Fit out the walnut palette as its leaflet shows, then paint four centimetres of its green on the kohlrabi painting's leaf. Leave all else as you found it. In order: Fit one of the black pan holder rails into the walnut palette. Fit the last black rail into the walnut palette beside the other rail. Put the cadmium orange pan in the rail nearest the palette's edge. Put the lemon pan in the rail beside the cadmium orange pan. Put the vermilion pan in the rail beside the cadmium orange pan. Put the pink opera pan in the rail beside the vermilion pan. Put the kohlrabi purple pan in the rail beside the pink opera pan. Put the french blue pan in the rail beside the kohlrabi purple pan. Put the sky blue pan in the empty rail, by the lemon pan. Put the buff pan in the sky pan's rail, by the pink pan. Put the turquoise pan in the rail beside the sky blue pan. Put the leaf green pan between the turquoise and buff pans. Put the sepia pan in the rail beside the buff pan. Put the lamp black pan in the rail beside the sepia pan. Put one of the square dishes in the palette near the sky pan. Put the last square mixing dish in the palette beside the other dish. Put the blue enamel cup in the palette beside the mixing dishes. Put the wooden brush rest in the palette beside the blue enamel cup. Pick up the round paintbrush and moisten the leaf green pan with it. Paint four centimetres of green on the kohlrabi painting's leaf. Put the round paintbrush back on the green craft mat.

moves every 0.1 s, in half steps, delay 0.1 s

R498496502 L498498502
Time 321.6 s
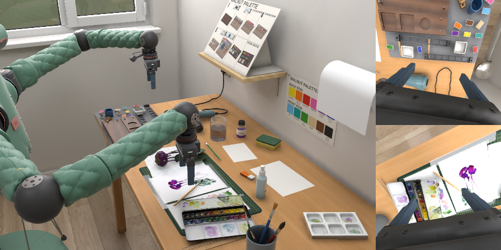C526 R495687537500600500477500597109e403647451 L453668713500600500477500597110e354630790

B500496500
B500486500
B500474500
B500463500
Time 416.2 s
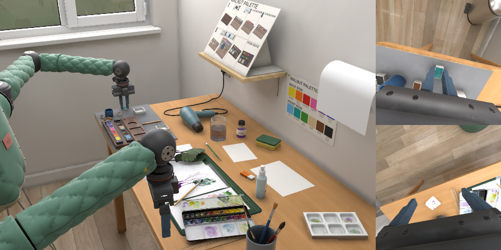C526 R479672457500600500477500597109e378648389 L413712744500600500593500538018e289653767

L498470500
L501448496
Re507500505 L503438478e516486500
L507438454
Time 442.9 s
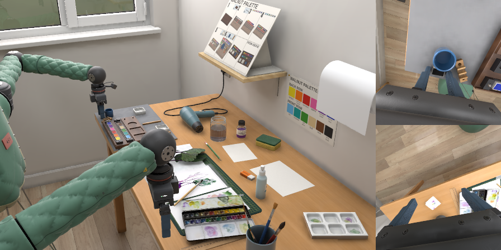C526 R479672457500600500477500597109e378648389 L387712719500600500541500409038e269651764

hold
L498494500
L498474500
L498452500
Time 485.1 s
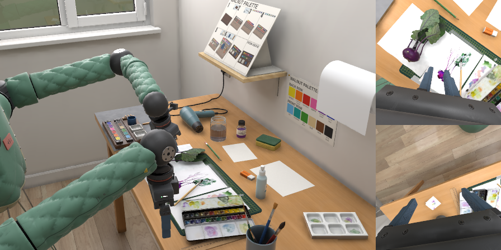C526 R479672457500600500477500597109e378648389 L484686575524594526571502429026e424629679

L540534417514486486500
L538542421514486484500e529518371
L532548432514486484500e522522380
L520550458512488488500e515530409
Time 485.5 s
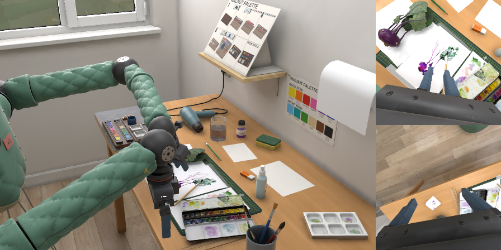C526 R479672457500600500477500597109e378648389 L493694557529587539579502438026e431631653

L508548485509492491500e508530447
L502532500505496495500
L498512502
L498502502
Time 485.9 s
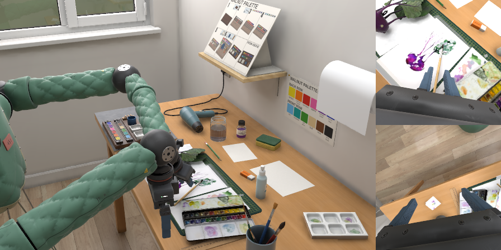C526 R479672457500600500477500597109e378648389 L496705551532582548583501444026e433635641

L498500502
L498500502
hold
hold
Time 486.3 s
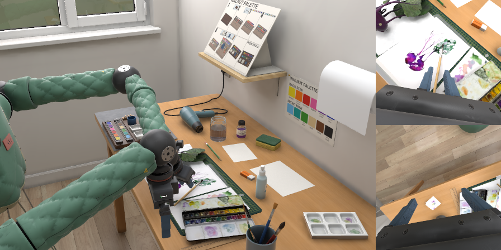C526 R479672457500600500477500597109e378648389 L496705551532582547582501443026e433635641

hold
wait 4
L496494501
hold
L498496500
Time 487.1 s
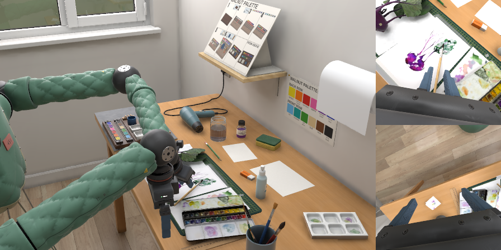C526 R479672457500600500477500597109e378648389 L496705551532582547582501443026e433635641

hold
L500502502
L501520504
L503538505500500498500
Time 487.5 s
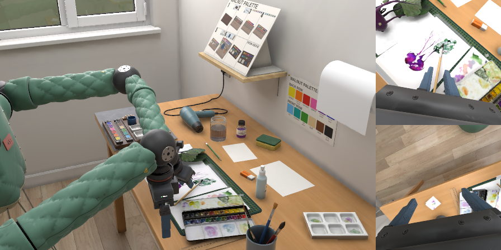C526 R479672457500600500477500597109e378648389 L496706551532582547582501443026e433636641

L502536502
L500520502
L498508502
hold
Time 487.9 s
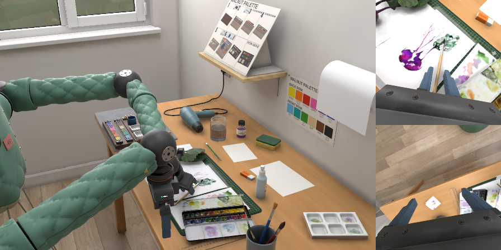C526 R479672457500600500477500597109e378648389 L497713551533582548582500443026e434640640

hold
hold
L498498502498500500474
hold
L498496502
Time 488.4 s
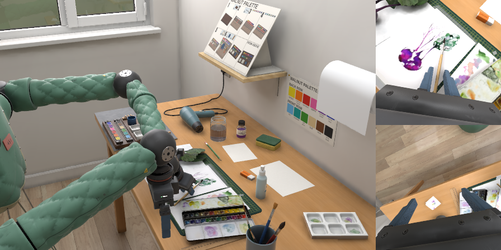C526 R479672457500600500477500597109e378648389 L497714551533582547582500443014e434640641

hold
hold
hold
L500482502498498500500
L503456505494494499500
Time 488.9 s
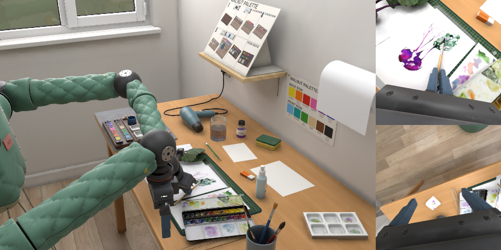C526 R479672457500600500477500597109e378648389 L497713551533582547583500444006e434640641

L507430507486490498500e496478512
Re504498503 L513414510476484497500
L516406512470480496500
L518408515468478495500
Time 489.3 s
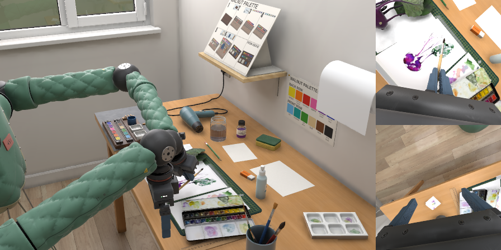C526 R479672457500600500477500597109e378648389 L499698553530587539588491453006e432635646

L517414519469478493500
L520416527469478493500
L521424537468480495500
L521434548468480495500e490506551
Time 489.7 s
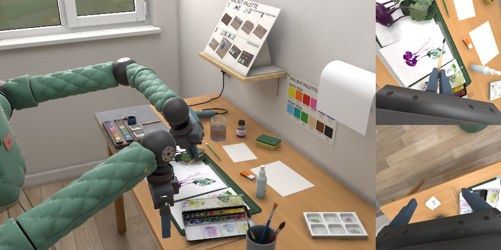C526 R479672457500600500477500597109e378648389 L504679557529593521593478472006e431632657

L522450556470478496500e488512555
L525458566468478495500e485520564
L525468574468478495500e482526568
L527474581469478493500
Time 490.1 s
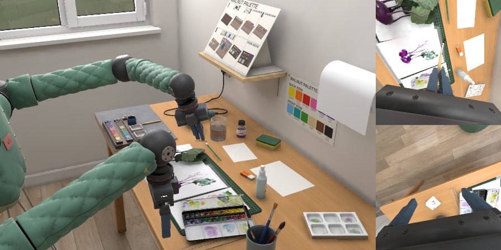C526 R479672457500600500477500597109e378648389 L509669570530595504595471493006e427633672

L526476583469480493500
L524476584468480495500
L523478588468478495500
L523480588468478495500
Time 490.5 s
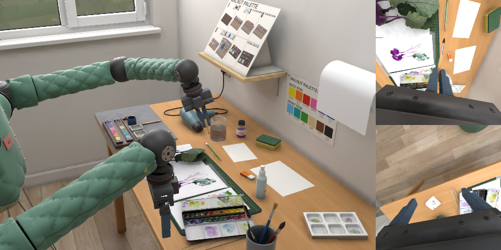C526 R479672457500600500477500597109e378648389 L516664588534593486593468516006e420640691

L523480590468480495500e467536562
L521480590471480494500
L521482592469478493500
L521484594468478495500
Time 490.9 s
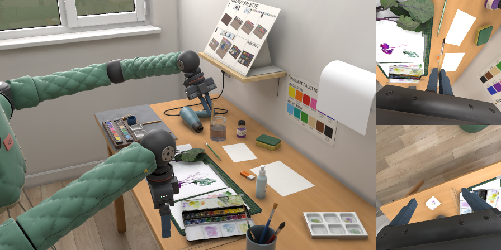C526 R479672457500600500477500597109e378648389 L521661608541586471588471538006e412647706

L517486593468480495500
L517486593469478493500e461536549
Re508496503 L516488597469478493500
L514490597468480495500
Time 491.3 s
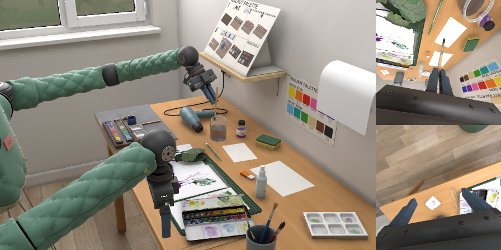C526 R479672457500600500477500597109e378649389 L526658629550576459579480558006e402656720

L512494595468478495500
L512502595469478493500
L511504589471480494500
L509510580474482496500
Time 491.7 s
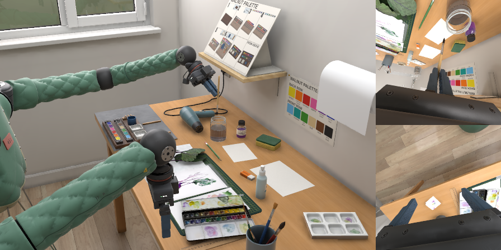C526 R479672457500600500477500597109e377648388 L529658650560563451568493573006e391664730

L505510559482486497500
L502508529492494497500
L499506506
hold
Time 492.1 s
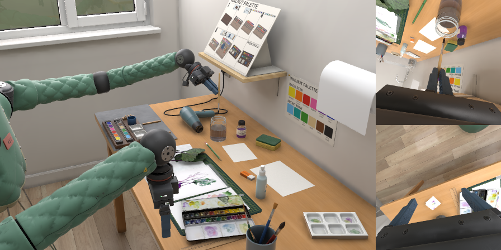C526 R479672457500600500477500597109e377648388 L531661659565557449562500579006e385671735

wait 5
L498498502
hold
hold
hold
L498526502
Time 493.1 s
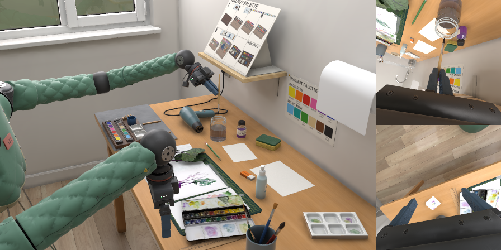C526 R479672457500600500477500597109e377648389 L531661659565557449562500579006e385671735

L500556502
L500572502e499534494
L498572502
L498556500
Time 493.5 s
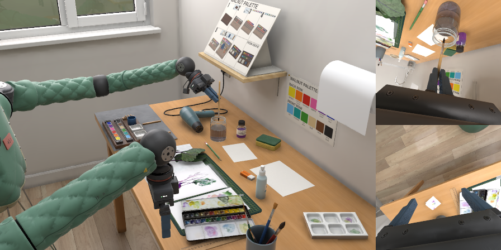C526 R479672457500600500477500597109e377648389 L531672659565557450562500579006e384676735

L496538497
L495514493500500502500
L495504491
L499496506
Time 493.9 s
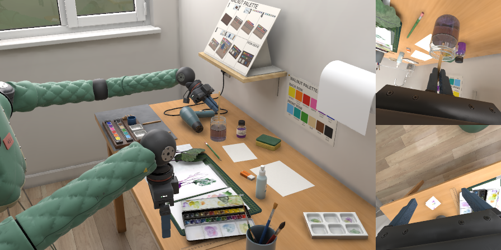C526 R479672457500600500477500597109e377648388 L531681659565557449562500579006e382680735

L503498523
L500496514
L497496495
L495496491
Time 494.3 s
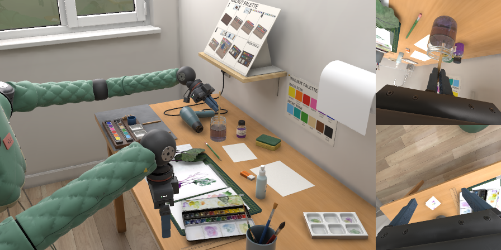C526 R479672457500600500477500597109e377648388 L531681661564558449562500579006e382681735

hold
hold
hold
L498482502
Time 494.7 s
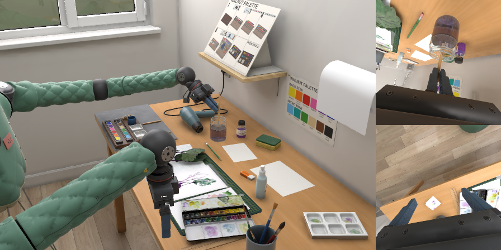C526 R479672457500600500477500597109e377648388 L531681659564558449562500579006e382681735

L498464502
L498442500e517474492
L498428500e519466493
L498416502e522468489
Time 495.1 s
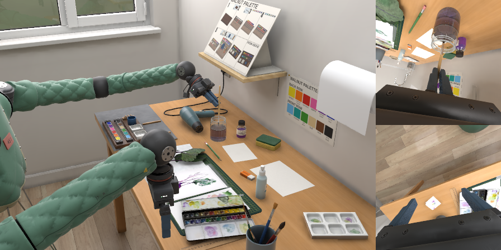C526 R479672457500600500477500597109e377648388 L531672659564557449562500579006e383677735

L494422501e518472490
L473448502504504503500e502476502
L447478500507506505500e486486514
L424492497511510508500e477488521
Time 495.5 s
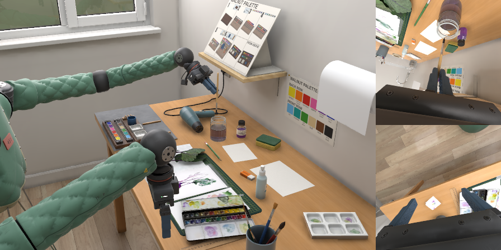C526 R479672457500600500477500597109e377648389 L527659660563559450563499578006e385670735

L408494497515512510500e470484526
L402496496514514512500e468486526
L400498495514514512500e468488524
L400502493514514512500e466488523
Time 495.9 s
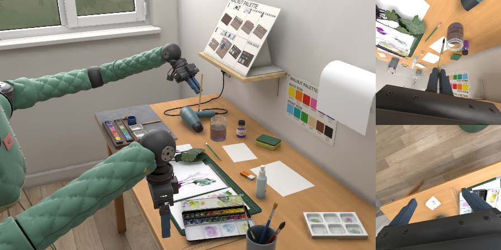C526 R479672457500600500477500597109e377648389 L508659658554569451569496572006e376666742

L400504493514514512500e469486522
L398504495516514514500
L398504495516514514500
L400502493514512512500
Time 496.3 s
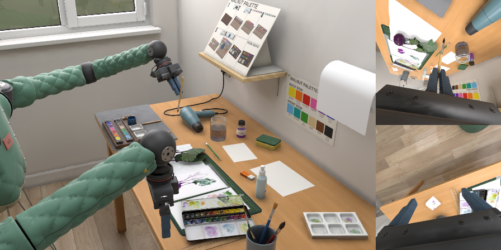C526 R479672457500600500477500597109e377648389 L486660657543578455576495564006e367663749

L398504495514512512500
L396504495514514512500e469484516
Re510496503 L396504495514514512500e469482518
L396506495514514512500e469484516
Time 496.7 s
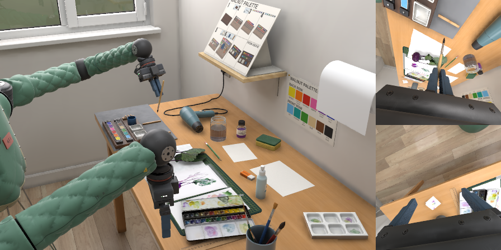C526 R479671457500600500477500597109e377647388 L465661655532586461582495557006e359659753

L396510495514514514500
L400516495516514514500
L402534494516514514500
L414558492516514512500
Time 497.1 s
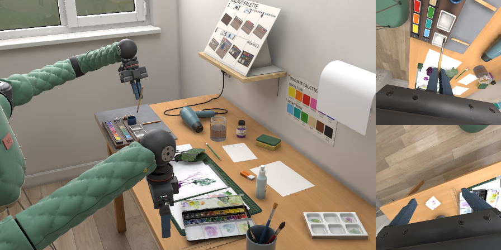C526 R479672457500600500477500597109e377647389 L442665654520593469588497548006e351656757

L435576490516514512500
L454576493512512512500e503518496
Re510502503 L468562495509508509500e502514498
L482538499505504505500
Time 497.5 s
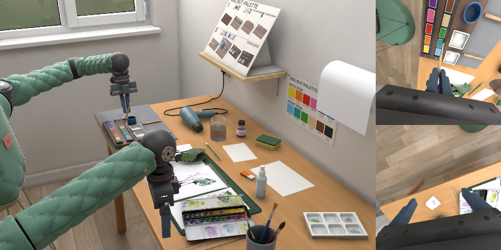C526 R479672457500600500477500597109e377647389 L430680652510597477592500539006e347659758

L494516501
L498502500
L498500500
L498500502
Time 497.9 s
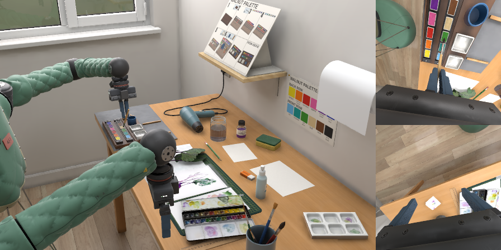C526 R479672457500600500477500597109e378647389 L429684652508597479592500538006e347661759

hold
hold
hold
hold
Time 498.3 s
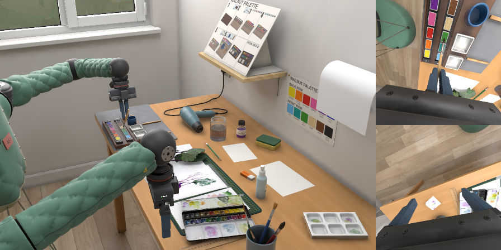C526 R479672457500600500477500597109e378647389 L429685652508597479592500538006e347661759

L497508506
L497518510
L497516506
L498508500
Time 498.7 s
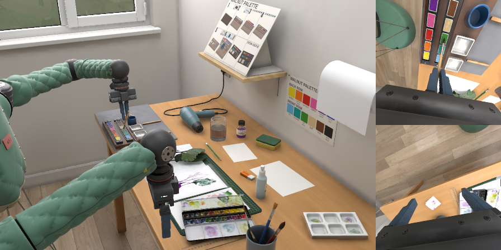C526 R479672457500600500477500597109e378647389 L429687653508597479592500538006e345662759

L501504494
L501500490
L503498490
L501498492
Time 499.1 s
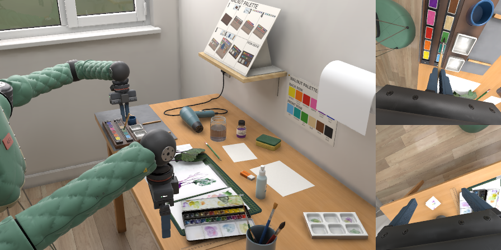C526 R479672457500600500477500597109e378647389 L429688651508597479592500538006e347662758

L498498500
L495498507
L494498511
L495500509
